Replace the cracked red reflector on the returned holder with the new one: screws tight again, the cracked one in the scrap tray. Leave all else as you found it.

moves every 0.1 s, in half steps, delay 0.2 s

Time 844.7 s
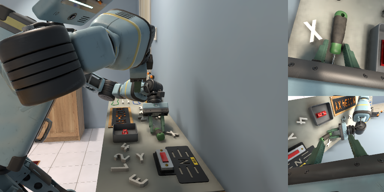C513 R489538444493568573494427568060e461513335 L510600488507577436401500489045e446568568

L500476500
L498454500500500500503
L487436498
L473426499500500500512
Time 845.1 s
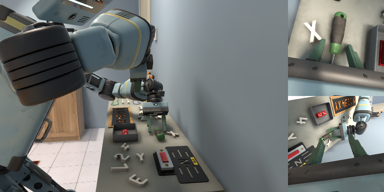C513 R489538444493568573494427568060e461512335 L509598488507577437401500489052e447568568

L453428496
L438436495500500500505
L444452496
L461468497
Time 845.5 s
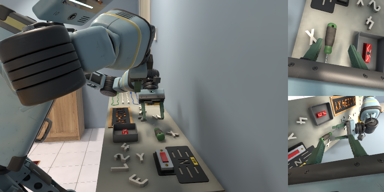C513 R489538444493568573494427568060e461512335 L504583487507577436401500489065e448563572

L481484497
hold
L500500500
hold
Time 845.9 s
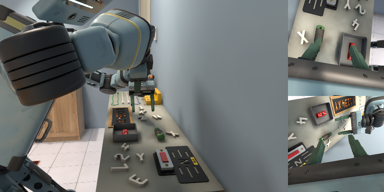C513 R488538444493568573494427568060e461512335 L495575486507577436401500489070e446561575

hold
hold
hold
hold
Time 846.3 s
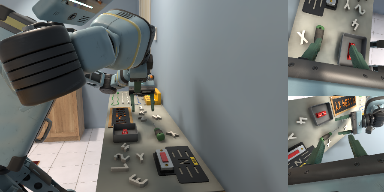C513 R488538444493568573494427568060e461512335 L494575486507577436401500489070e446561575

hold
hold
hold
hold
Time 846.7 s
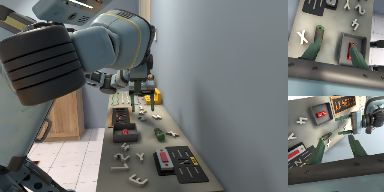C513 R489538444493568573494427568060e461512335 L495575486507577436401500489070e446561575

done
